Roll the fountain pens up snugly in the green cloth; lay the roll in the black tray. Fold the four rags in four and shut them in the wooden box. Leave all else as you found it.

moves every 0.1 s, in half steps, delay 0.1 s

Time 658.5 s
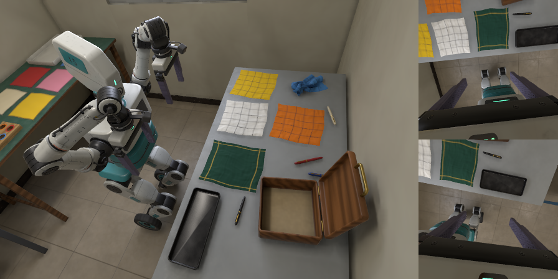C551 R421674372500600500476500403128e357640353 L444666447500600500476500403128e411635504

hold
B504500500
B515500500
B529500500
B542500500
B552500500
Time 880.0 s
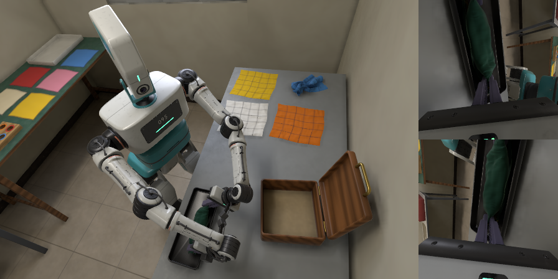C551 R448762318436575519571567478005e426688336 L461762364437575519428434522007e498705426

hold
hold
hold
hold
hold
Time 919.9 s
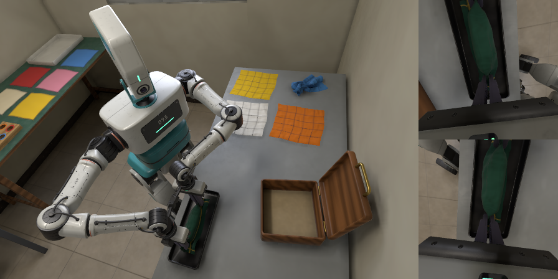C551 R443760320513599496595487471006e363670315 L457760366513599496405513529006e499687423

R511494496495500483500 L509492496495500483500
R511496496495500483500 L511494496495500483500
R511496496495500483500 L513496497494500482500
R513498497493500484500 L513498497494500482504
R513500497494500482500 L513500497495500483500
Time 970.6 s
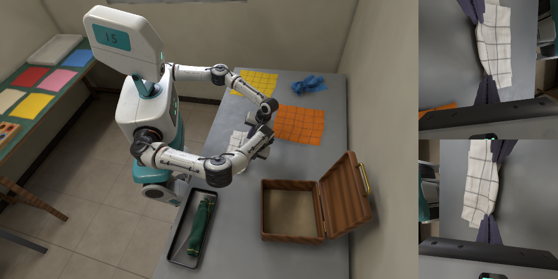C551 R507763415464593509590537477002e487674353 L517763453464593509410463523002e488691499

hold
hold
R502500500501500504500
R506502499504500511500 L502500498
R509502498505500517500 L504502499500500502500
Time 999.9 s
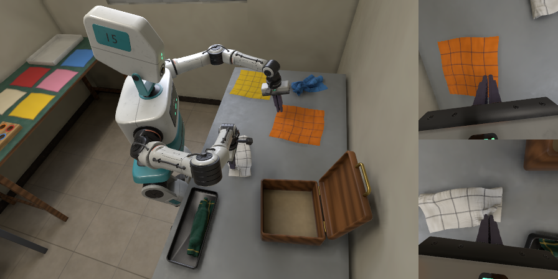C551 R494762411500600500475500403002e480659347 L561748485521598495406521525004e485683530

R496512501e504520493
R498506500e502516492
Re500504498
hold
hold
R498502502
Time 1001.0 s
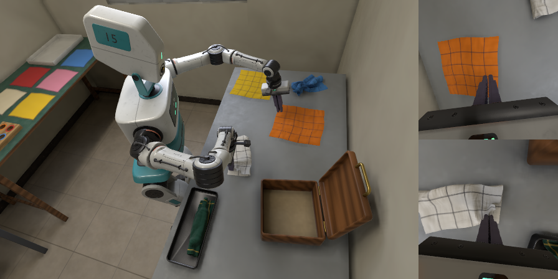C551 R492765411501600500475500403002e481662346 L561748485521598495405521525004e485683530

hold
hold
hold
R500500500500500500508
R499500496
R498500491500500500508
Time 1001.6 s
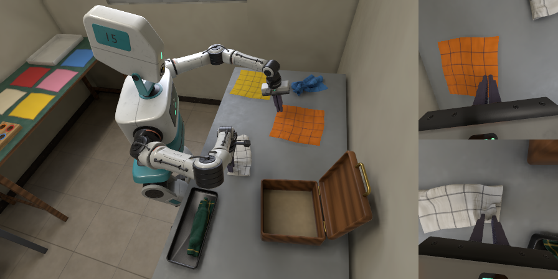C551 R492766411500600500475500403020e481662346 L561748485521598495406521525004e485683530

R498500489
R498500491500500500508
R498500491
R498500491500500500506e494510489
R497500493
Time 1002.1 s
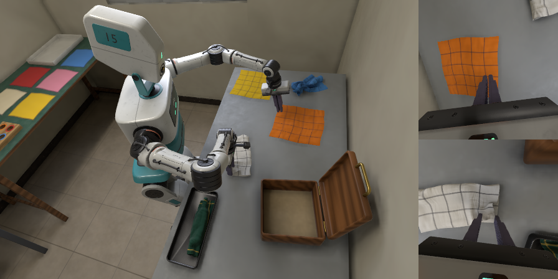C551 R492766409501600500475500403042e479662344 L561748485521598495406521525004e485683530

R497502493
R499500494
R497498493
R499490496
R500478498500500500504
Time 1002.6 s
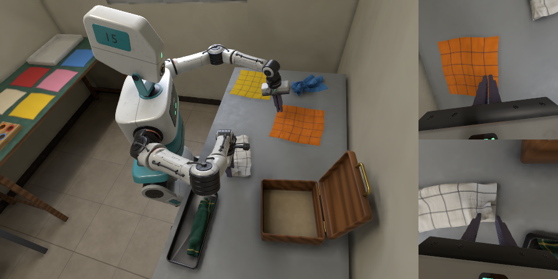C551 R491765407500600500475500403042e478664342 L561748485521598495405521525004e485683530

R500464500500498500500
R502454502500496500506
R504452509500492502500
R508452518500488502500
R515454528500488500500
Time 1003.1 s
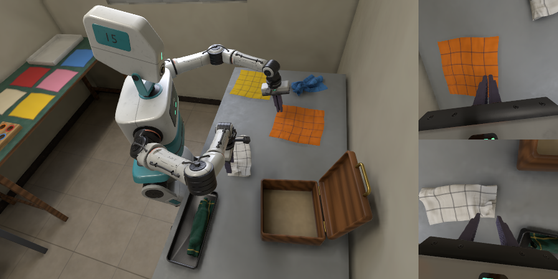C551 R492754408500600500479500402048e476659340 L561748485521598495406521525004e485683530

R521458537500488500504
R525460546500486500500e519476543
R529464555500488500500
R530470560500488500500
R531478558500490500503
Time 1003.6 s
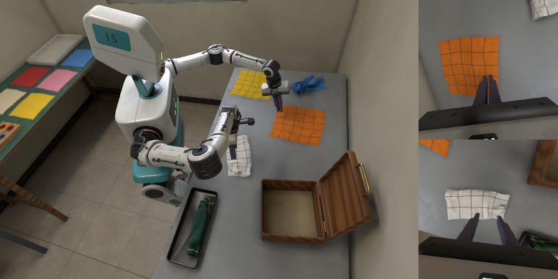C551 R498743421500600500491500400052e480654350 L561748485521598495406521525004e485683530

R526486549500492500500
R519490535500494500500
R510496519
R503500505502500498500
hold
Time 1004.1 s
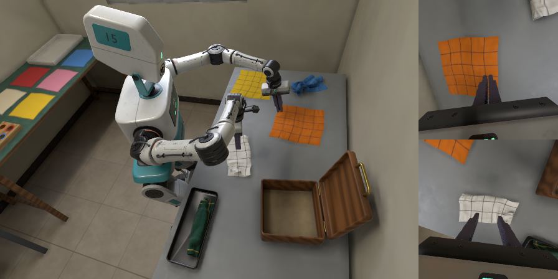C551 R503740430500600499497499400055e484653361 L561748485521598495406521525004e485683530

hold
R500520502
R497544503500498500500e510514510
R495562503500496500500e512520511
R497566505500496500500
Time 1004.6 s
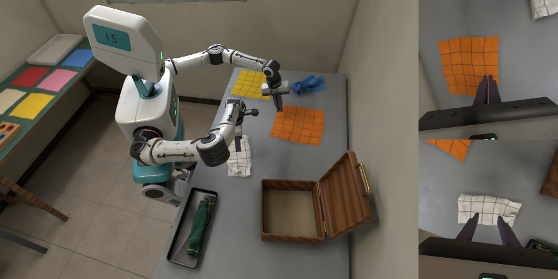C551 R503746431500600500498500400055e485655361 L561748485521598495406521525004e485683530

R497562505
R497552503500498500500
R498538502
R500530502
R500526500
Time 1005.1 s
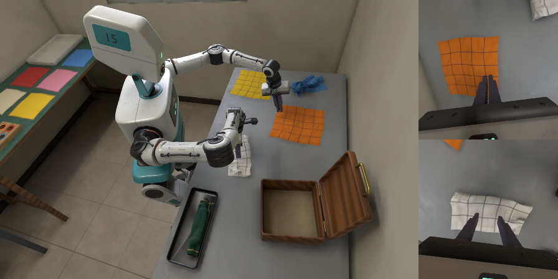C551 R502761432500600500500500400055e489662364 L561748485521598495406521525004e485683530

R500522500
R500518500
R500514500
R500508500
R500506500
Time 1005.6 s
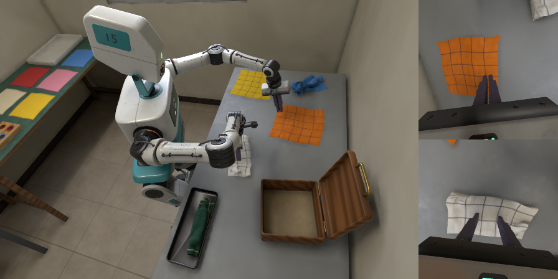C551 R502766432500600500500500400055e490666365 L561748485521598495405521525004e485683530

hold
hold
R500502500500500500494
hold
hold
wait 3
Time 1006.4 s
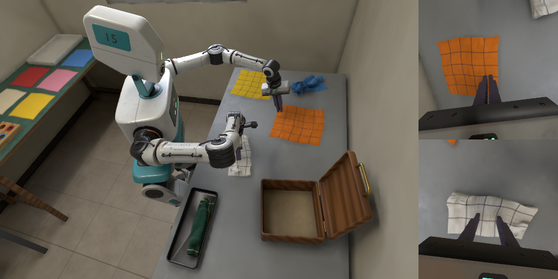C551 R502766432500600500500500400049e490666365 L561748485521598495406521525004e485683530

R500502500500500500495
hold
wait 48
R500502498500500500494
hold
hold
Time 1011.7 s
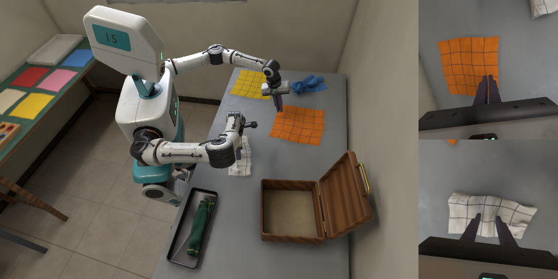C551 R502766432500600500500500400044e490666365 L561748485521598495406521525004e485683530

hold
hold
hold
R500502500500500500494
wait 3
R500502500500500500495
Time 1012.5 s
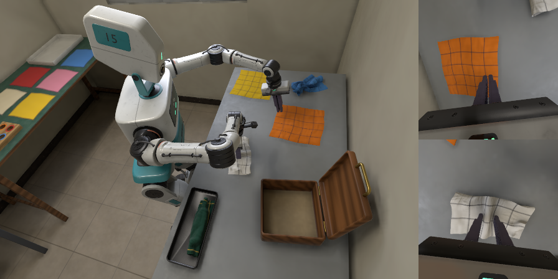C551 R502766432500600500500500400032e490666365 L561748485521598495406521525004e485683530

Re500494502
hold
hold
hold
R500502500500500500494
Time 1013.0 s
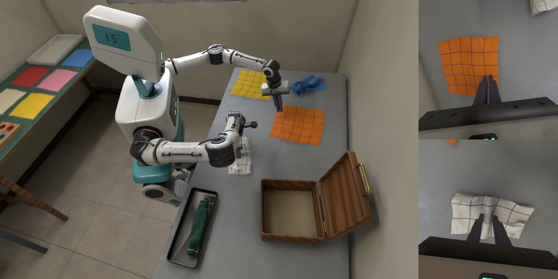C551 R502766432500600500500500400027e490665366 L561748485521598495406521525004e485683530

hold
hold
hold
R500502500500500500495
hold
R498502500500500502497
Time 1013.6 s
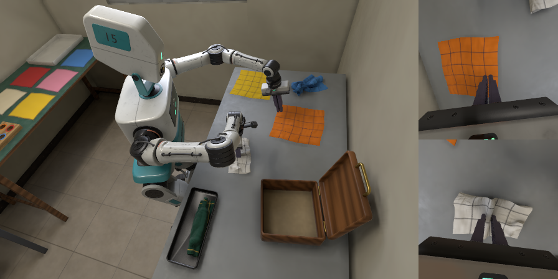C551 R502766432501600500500500400017e490665366 L561748485521598495406521525004e485683530

hold
R500502500500500500496
hold
hold
hold
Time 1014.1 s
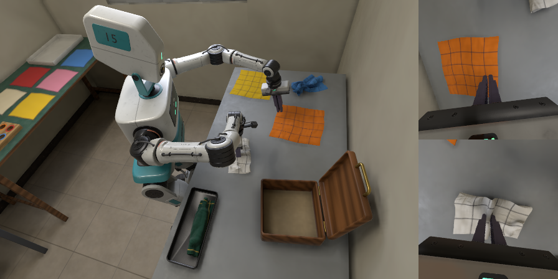C551 R502766432500600500500500400013e490665366 L561748485521598495406521525004e485683530

R500502498500502500495
hold
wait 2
R498502500500500500494
hold
R500504498500500502495
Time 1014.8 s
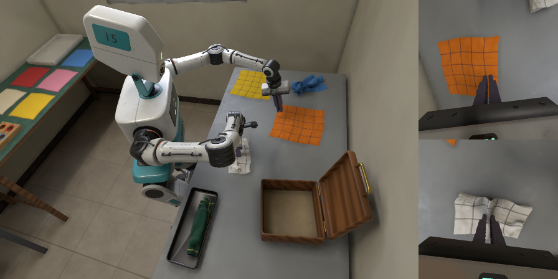C551 R502766432501600500500500400011e490665366 L561748485521598495406521525004e485683530

R500502498500500502495
R500502498500500500495
hold
hold
hold
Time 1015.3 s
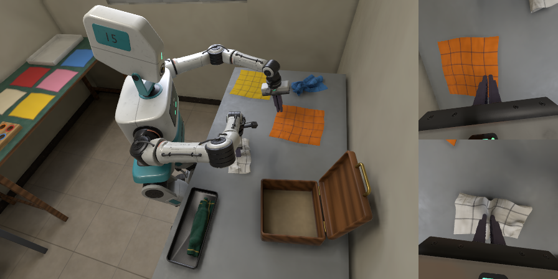C551 R502766432500600500500500400011e490665365 L561748485521598495406521525004e485683530

hold
R500498500 L502524498
R500494500 L506546499
R500488500 L506556499
R500482500 L506552499e499518494
R500478500 L502542498
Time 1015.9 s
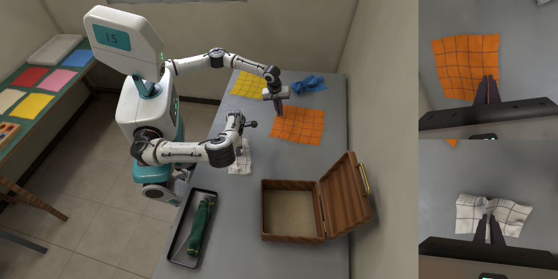C551 R502764432500600500500500400010e490664365 L562757485521598495405521525004e485687529

R498476500 L502532498
R500472500 L500526500
R500470500 L500520500
R500468500e494478499 L500514502
R500466500 L498510500
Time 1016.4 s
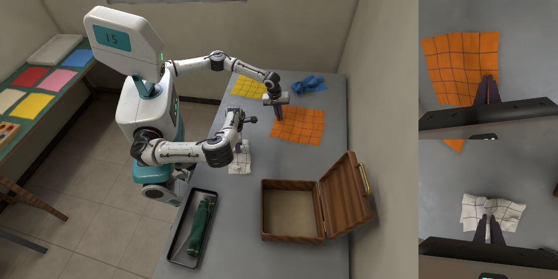C551 R502757432500600500500500400010e488661364 L563765484521598495405521525004e485690528

R502462500 L493504503
R502458498 L487504503
R507454497 L480504506
R511452496500502502500 L474504509501500504500
R516452493 L467504513
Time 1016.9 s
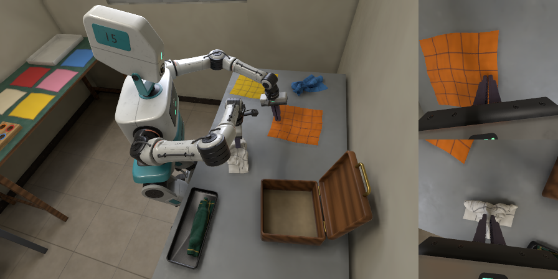C551 R503745431500600500499500400010e486656362 L559765485521598495406521525004e484690531

R521452490500502500500 L463504513501500504500
R523456489e489480496 L456504515501500504500
R522462490500502500500 L450504516501500506500
R523468489 L449504518501500506500
R524470485498504500500 L450504516503500507500
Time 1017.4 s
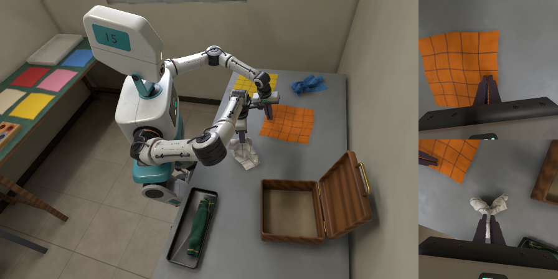C551 R509733429500600500497500400010e483651360 L548765489517598495405518525004e481690540

R526472483 L448504515503500507500
R529474480500502500500 L447504517501500506500
R532476474500502500500 L449504518501498506500
R533476470 L450504516503500507500e484494525
R533476468500502500500 L450504516503500507500e484490525
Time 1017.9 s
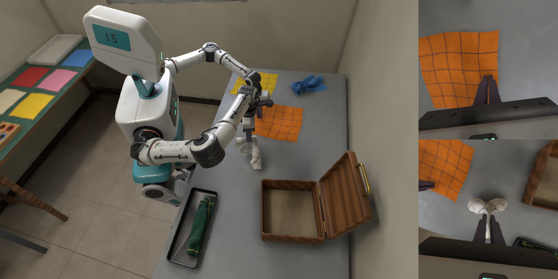C551 R517726423500600500495500400010e482650357 L535766493513599497404514525004e476690549

R536478467500504498500 L449504518501500506500
R536480465 L447504517501500506500
R536480465498502500500 L448504515503500507500
R535484462e497496495 L450504516503500507500
R535488462500502500500e497496495 L449504518501500506500
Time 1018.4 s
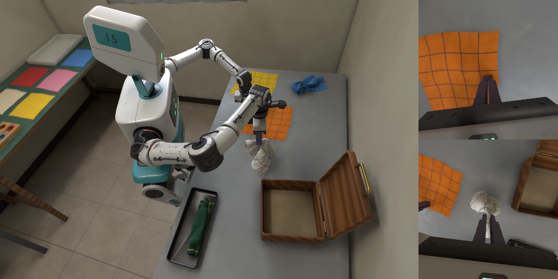C551 R527720414500600500493500400010e481651354 L521766496509600498404509525004e470688556

R535490460500504500500 L447504517501500506500
R535492460 L448504515503500507500
R533496462 L450504516503500507500
R530498463498502498500 L450504516501500506500
R528498463 L452504516501500506500
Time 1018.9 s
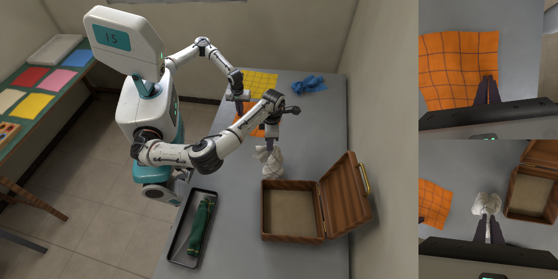C551 R536718403499600500491500400010e480652353 L508766500504600499403504525004e464688562

R528500463500502500500 L456504515
R527502461500502500500 L463504511501500504500
R525502460 L469504510501500504500
R524500462 L476504509501500504500
R524498464500502500500 L482504506
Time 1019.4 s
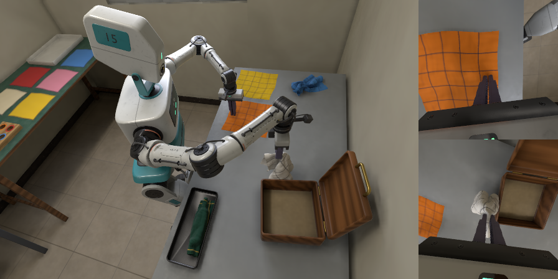C551 R543718392500600500489500401010e481654351 L499766503501600500403501525004e459688567

R522500466e500498502 L489504504502500502500
R519502467 L495502503
R516500471 L498492502
R514500472498502500500 L500480500500500500505
R514500474 L502472498
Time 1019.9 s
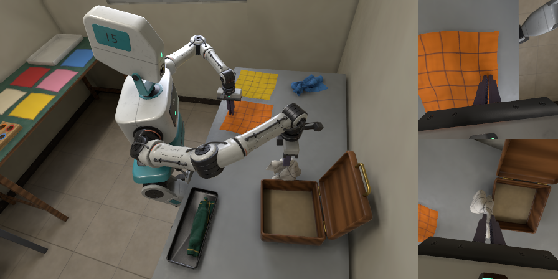C551 R549718384500600500488500401010e481655351 L497765504500600500403500525004e458688568

R511500478 L504470499500500500515
R508500479 L511458498e507476495
R508500481 L515448497500500502507
R507500485 L521444498
R506500491 L526444501500500500507
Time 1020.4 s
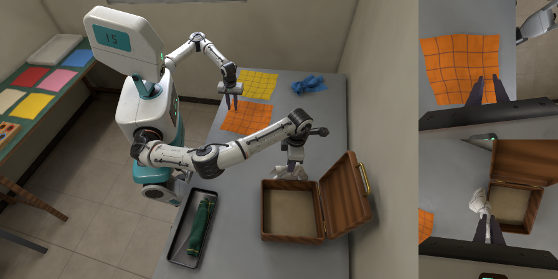C551 R552718378500600500487500401010e482657352 L499753503500600500403500525027e459683567

L533446509
L537450516500500500507
L546452522
L551456527500500500507
L555462532
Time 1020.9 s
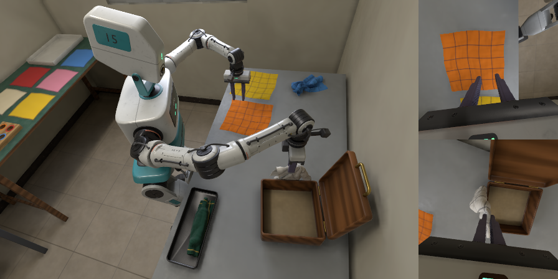C551 R552718377500600499487499401010e482657352 L510739508500600500403500525048e461678565

L552468534
L543478528e506484493
L531486519
L516494512
L505498505502500498503
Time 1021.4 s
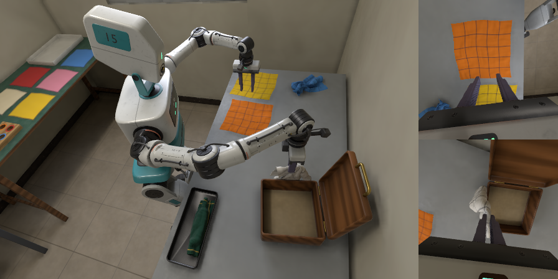C551 R552718377500600499487499401010e482657352 L521733515499600500403500525048e464674563

hold
L500500500500500500500
hold
hold
hold
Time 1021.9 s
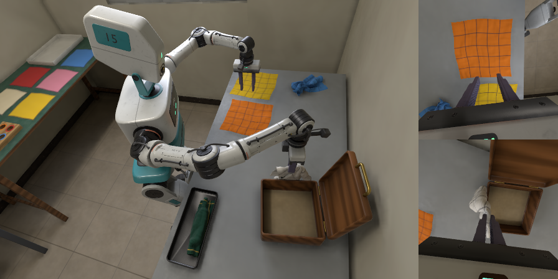C551 R552718377500600499487499401010e482657352 L521732515500600500403500525051e464674562

R501502496502500500500
R499504494
R498508489
R498510489
R499512487
R499514485502498498500
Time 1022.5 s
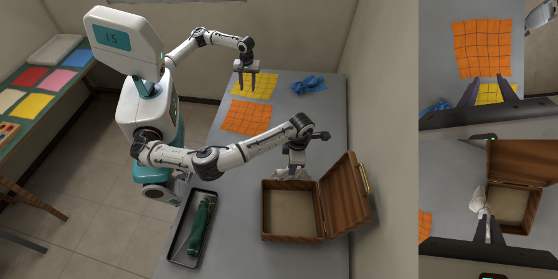C551 R552719375500600500487500401010e481658350 L521732515500600500403500525051e464674563

R499516485
R499518487
R500524492502500500500
R499528494
R499532494502500498500
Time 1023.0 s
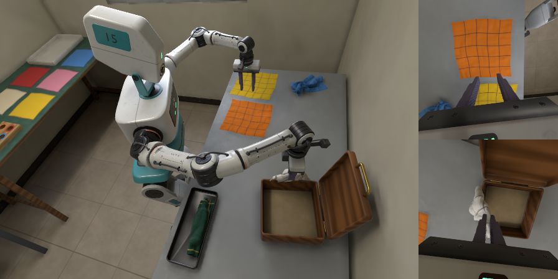C551 R552724372500600502488502401010e480660347 L521732515500600500403500525051e464674563

R499534494504500499500
R499536496
R499538496502500500500e497510493
R499534494504500499500
R500530490
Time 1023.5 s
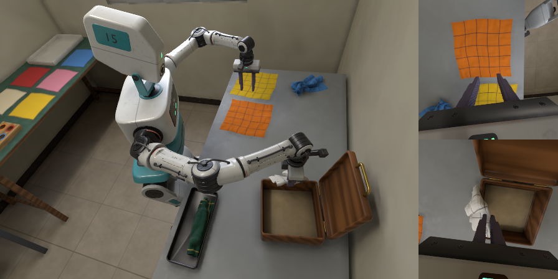C551 R552734370500600505488505401010e480664344 L521733515500600500403500525051e464674563

R497530485506500499500
R496528481506500499500
R497526477506500499500
R497524477506498499500
R497522475509500498500
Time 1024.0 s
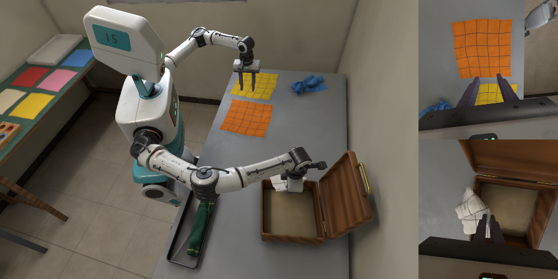C551 R551742366501599510488510401010e478669340 L521732515500600500403500525051e464674563

R497520475509500498500
R498518473508500500500
R496518472506500499500
R496518471506500499500
R496518472509500498500
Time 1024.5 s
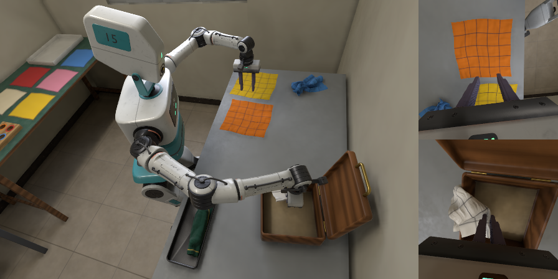C551 R550747359502598518489518402010e475673335 L521732515500600500403500525051e464674563

R496518472509500498500
R496518472506500499500
R498518473506500499500
R498518473508500500500e497508497
R496518472506500499500
